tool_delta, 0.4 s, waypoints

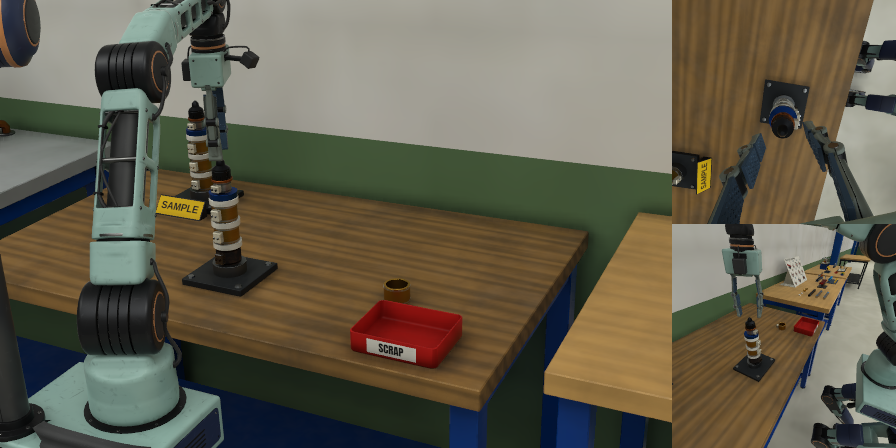R -247 537 1735, 0 100 1, -5 1 -100, 58. Base. Camera 818, -2 38 93, 100 4 0

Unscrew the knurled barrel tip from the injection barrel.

R501498543499500506500 B500500500
